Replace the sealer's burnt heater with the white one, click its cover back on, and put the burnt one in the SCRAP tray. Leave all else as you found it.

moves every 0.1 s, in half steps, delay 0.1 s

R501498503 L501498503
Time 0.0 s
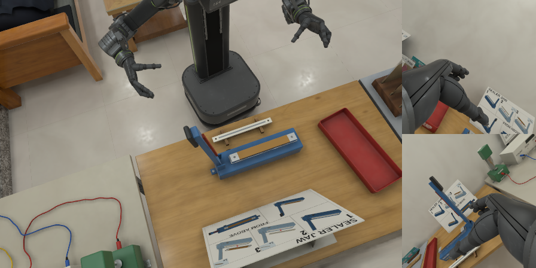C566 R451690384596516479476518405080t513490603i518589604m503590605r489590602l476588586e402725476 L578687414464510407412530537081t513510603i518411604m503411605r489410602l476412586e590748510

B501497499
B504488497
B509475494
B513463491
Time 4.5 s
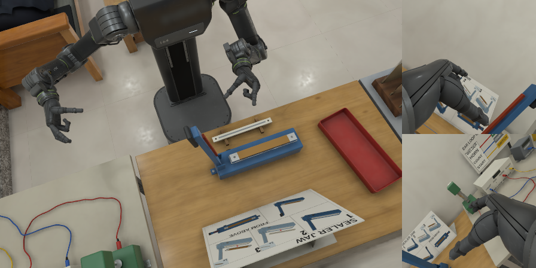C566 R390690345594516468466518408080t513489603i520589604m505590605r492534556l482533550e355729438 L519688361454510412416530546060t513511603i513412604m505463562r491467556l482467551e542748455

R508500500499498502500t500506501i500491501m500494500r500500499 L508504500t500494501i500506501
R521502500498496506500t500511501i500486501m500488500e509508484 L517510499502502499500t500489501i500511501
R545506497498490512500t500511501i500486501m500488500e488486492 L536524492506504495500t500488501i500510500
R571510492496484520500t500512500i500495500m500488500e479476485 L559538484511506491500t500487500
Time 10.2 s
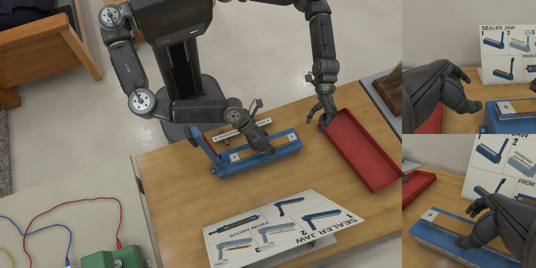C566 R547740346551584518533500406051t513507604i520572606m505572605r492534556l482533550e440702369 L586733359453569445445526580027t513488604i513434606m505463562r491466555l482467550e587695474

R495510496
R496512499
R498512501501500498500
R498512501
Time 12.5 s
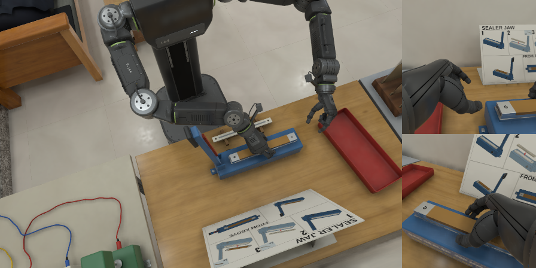C566 R546745346547587516532500405041t513513604i520568606m505566605r492534556l482533550e443702370 L586733359453569445445526580027t513488604i513434606m505463562r491466555l482467550e587695474

R503496505488500532500t500504500i500495500m500495500
R501496504491500524500t500504500i500494500m500495500
R499498504495500517500t500504500i500494500m500495500
R498498501497500510500t500504500i500494500m500495500
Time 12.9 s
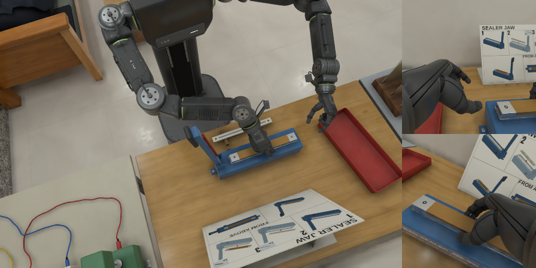C566 R547745346532594511532500405030t513518605i520561606m505560605r492534556l482533550e449698372 L586733359453569445445526580027t513488604i513434606m505463562r491466555l482467550e587695474

Rt500504500m500500499
R497498503t500504500i500499500m500501500
Rt500507498i500494498m500495498r500500499
Rt501521493i499487496m500487496r500500498l500500498
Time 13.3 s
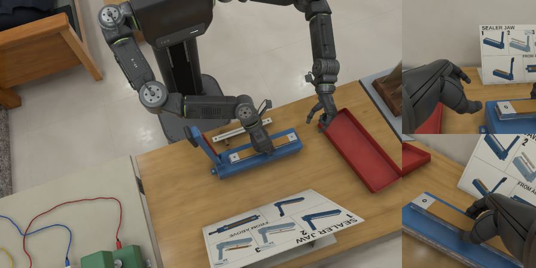C566 R546745346529595510533500405027t513520605i520559606m505560605r492534556l482533550e450698372 L586733359453569445445526580027t513488604i513434606m505463562r491466555l482467550e587695474

Rt503533485i498479493m499480492r500500497
Rt504535483i497478492m499480491l501500498
Rt504536483r500500498l501500498
R497494503r500500498
R498492501i497478492m499480491r500500498l500500498
R498486501499500502500r500500498l500500498
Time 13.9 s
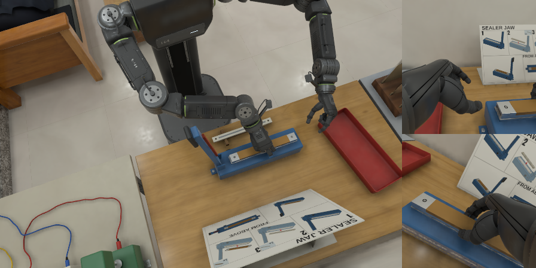C566 R546745346529595510532500405023t513522604i520558605m506558605r492533552l483533547e450698372 L586733358453569445445526580027t513488604i513434606m505463562r491466555l482467550e587695474

R497480503
R497468503498498506500t505536482r500500498l500501498
R493462504498498506500
R489460509
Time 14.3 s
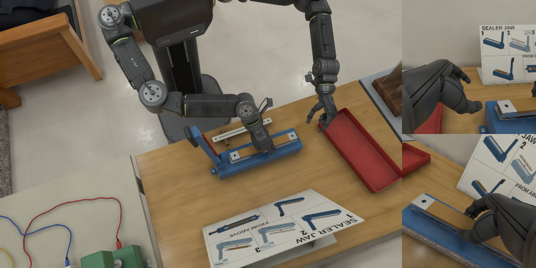C566 R546741346527596510533500406022t514522604i521557605m507557605r492533549l482533544e450695372 L586733359453569445445526580027t513488604i513434606m505463562r491466555l482467550e587695474

R480458517500498500500r500501498l500501499 L494498500
R464464535502496494500 L486498498502502499500
R447472551505492489500 L473498494506506500500
R420488558506492485500 L448498485513510500500
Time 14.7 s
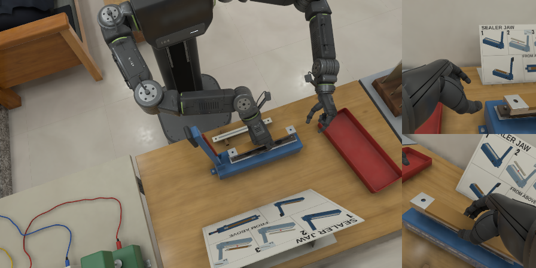C566 R542736350528595510535500406022t513522604i521557605m507557605r492534548l482534543e444693369 L585733358453570447446525581027t513488604i513434606m505463562r491466555l482467550e587695474

R398500555507490483500m497481492r499501499l500501499 L423500477520516497500
R375508540507492483500 L398500470526520497500
R360510527508492488500 L384500463530524496500
R351512516507494490500 L379504464532524497500
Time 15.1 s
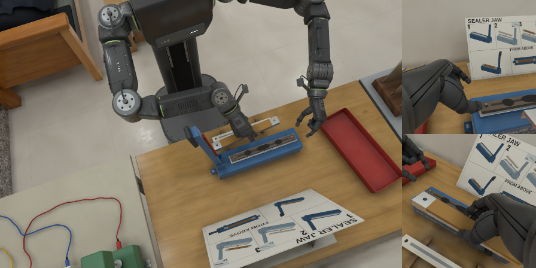C566 R525736357536592515539499408022t514522604i521557605m503557605r491535547l482535543e424697364 L571733354448576461455515588027t513488604i513434606m505463562r491466555l482467550e587696467

R347512511507494490500 L387510466530524496500
R346514504507494490500 L410522473524520497500e482506428
R348516499507494492500 L433532480518516497500
R350520487505494491500 L459542490
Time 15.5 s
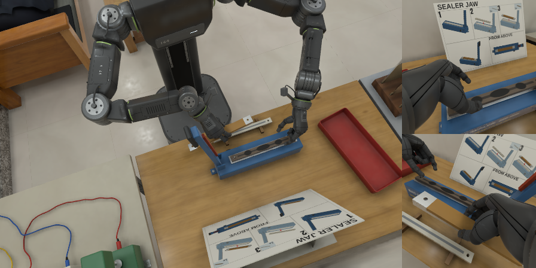C566 R502738358541589519541500409022t514522604i521557605m503557605r491535547l482535543e398698365 L556737349446581478466502594027t513488604i513434606m505463562r491466555l482467550e584697455

R353522475504494493500 L478546496
R357526462504494493500 L490544499
R362528453504496493500 L496536501
R371528449504496493500 L499526502
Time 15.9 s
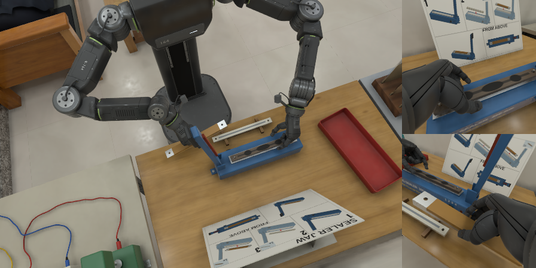C566 R479742353544587522544500410022t514522604i521557605m503557605r491535547l482535543e374696374 L553744349446582481468500595027t513488604i513434606m505463562r491466555l482467550e583699453

R383526451502496492500 L499516502
R409520461
R435514472
R463508485
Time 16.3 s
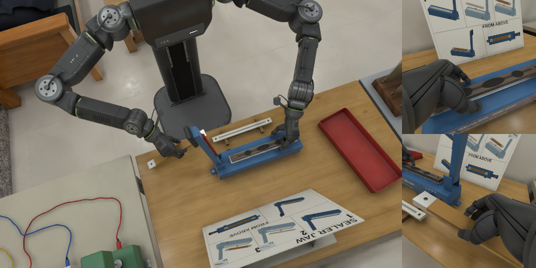C566 R464746345547585524546500411022t514522604i521557605m503557605r491535547l482535543e363693381 L553746349446582481467500595027t513488604i513434606m505463562r491466555l482467550e582700453

R483502493502500501500
hold
R498498501
hold
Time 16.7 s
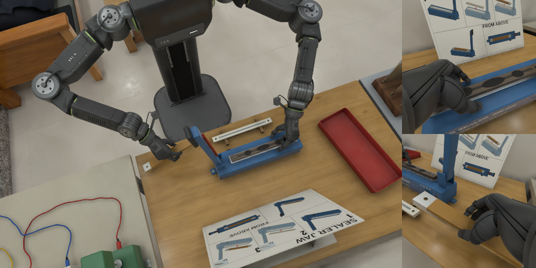C566 R461746344547585525546501411022t514522604i521557605m503557605r491535547l482535543e362692382 L553746349446582481467500595027t513488604i513434606m505463562r491466555l482467550e582700453

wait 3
R503498503 L501500502
hold
hold
Rt503537481i496478492m501482492r500501500 L501498502
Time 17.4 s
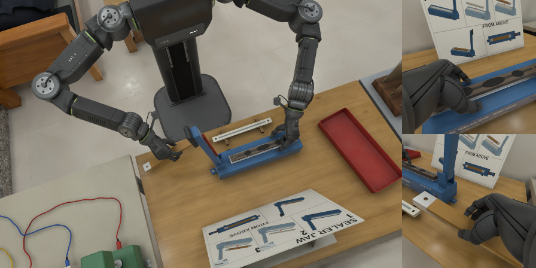C566 R462746345547585525546501411022t514522604i521557605m503557605r491535547l482535543e362692382 L553746349446582481467500595027t513488604i513434606m505463562r491466555l482467550e582700453

hold
hold
hold
Ri499478492l501497502
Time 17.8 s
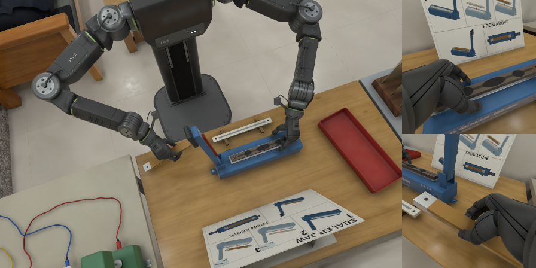C566 R462746345547585525546501411022t512522604i518557605m504557605r491536547l482535543e362692382 L553746349446582481467500595027t513488604i513434606m505463562r491466555l482467550e582700453

hold
Rl502497503
Ri497479492
Rt506537482
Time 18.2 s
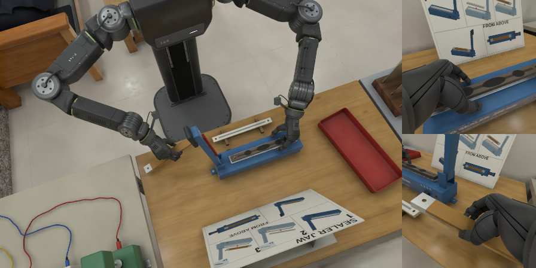C566 R462746345547585525546501411022t512522604i520557605m504557605r491536547l483532545e362692382 L554746349446582481467500595027t513488604i513434606m505463562r491466555l482467550e582700453

hold
hold
hold
hold
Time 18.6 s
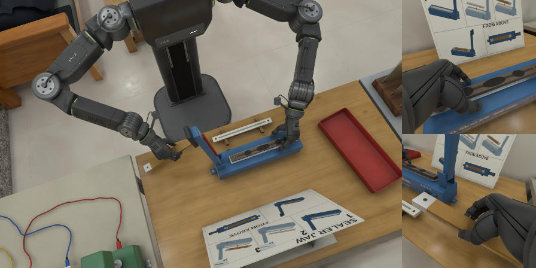C566 R462746345547585525546501411022t512522604i519557605m504557605r491536547l483532545e362692382 L553746349446582481467500595027t513488604i513434606m505463562r491466555l482467550e582700453

Lt500494500i500505500
L499496502
L499498502i500506500
Lt500496500i500506500
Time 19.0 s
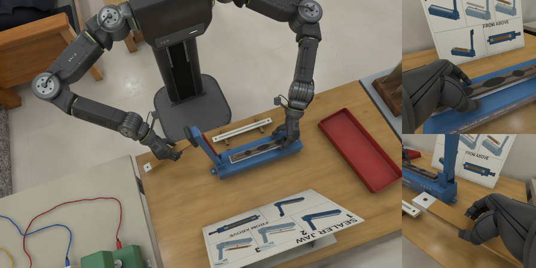C566 R462746345547585525546501411022t513522604i519557605m504557605r491536547l483532545e362692382 L554746349446582481467500595020t513483604i513438606m505463562r491466555l482467550e582700453

Lt500496500i500506500
Li500507500
Lt500496500i500507500
Lt500496500i500502499
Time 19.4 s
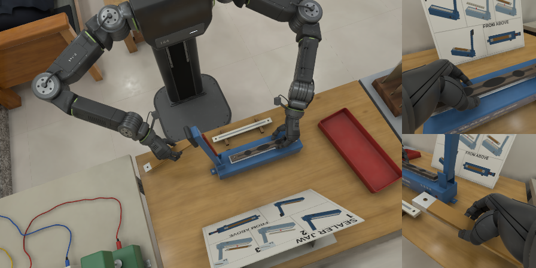C566 R462746345547585525546501411022t513522604i519557605m504557605r491536547l483532545e362692382 L554746349446582481467500595013t513479604i513444606m505463562r491466555l482467550e582700453

L499500504499500502500t500496500i500501499
Lt500496500
L499500504498500506500t500496500
L499498504498500508500t500499500
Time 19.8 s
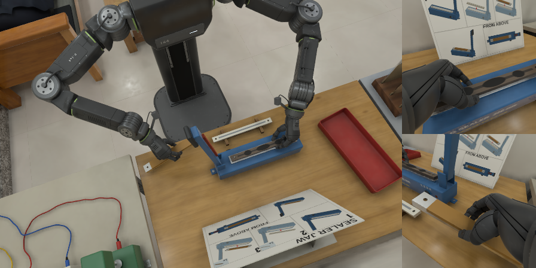C566 R462746345547585525546501411022t513522604i519557605m504557605r491536547l483532545e362692382 L553746349445581481467500595010t513476605i512443606m505463562r491466555l482467550e582701453

L499496504498500508500t501491497i502512497m500500499r500500499l501500499
L499494504498500508500t502481493i504522492m500500497r500500497l501500498
L499488504t502475489i505529487
L497480503t502477490m500500497l501500498
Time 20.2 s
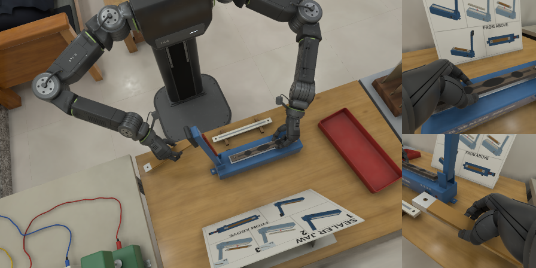C566 R462746344547585525546501411022t513522604i519557605m504557605r491536547l483532545e362692382 L554746349442579480467500595007t513473604i514443606m505463560r491466553l482467548e583701454

L497470503t502476490i504529488m500500497r500500498l501500498
L499464504i504527489r500500498
L503458505500498500500m500500497r500500498l500500498
L509456505500494500500t503476489r500500498l500500498
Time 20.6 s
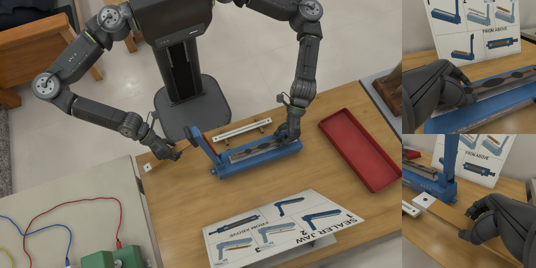C566 R462746345547585525546501411022t513522604i519557605m504557605r491536547l483532545e362692382 L553741349442579480467500594007t512473604i512445605m505463557r492466551l483467546e583699454

L525462507500486500500
L539470508500476500500t503475489i505526489m500500498r500500498l500499498
L559482513499466502500
L573492515499456502500
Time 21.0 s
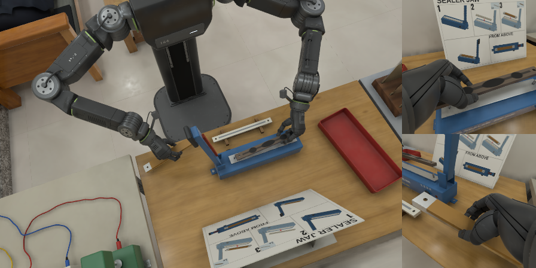C566 R462746345547585525546501411022t513522604i519557605m504557605r491536547l483532545e362692382 L559736350444579474457500590007t513473604i512445605m505463554r492466549l482467544e585697457

L578498517500452500500m500499498r500499499l500499499
L582502518500450500500
L582502520498448499500e507494527
L580504520498448499500
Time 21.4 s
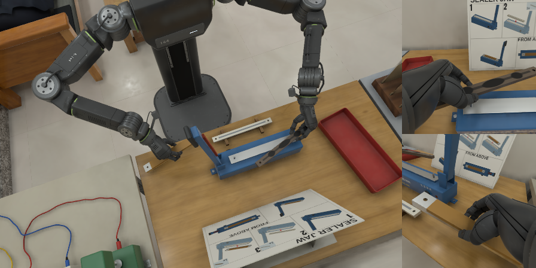C566 R462746345547585525546501411022t513522604i519557605m504557605r491536547l483532545e362692382 L572736352453578460435499576007t513473604i512445605m505462553r492466548l482466543e586696463

L575506522498448499500r500499499l500499499
L573508522500448500500
L571508521500446500500
L571508521500446500500
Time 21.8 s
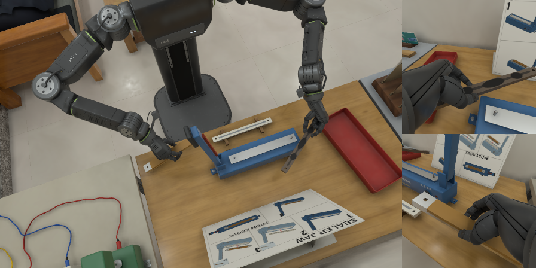C566 R462746345547585525546501411022t513522604i519557605m504557605r491536547l483532545e362692382 L584737355466578448416499554007t513473604i512445605m505462552r492465547l482465542e586696466

L570508523501446498500
L568508522501446498500
L569508521501446498500
L568508516500448500500
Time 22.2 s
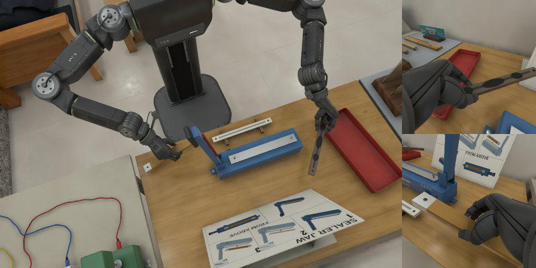C566 R462746345547585525546501411022t513522604i519557605m504557605r491536547l483532545e362692382 L596739358483579441404500527007t513473604i512445605m505462552r492465547l482465542e586698466

L567510512500448500500
L565510507500448500500
L564512502501446498500e486516454
L563512500501446498500e484514447
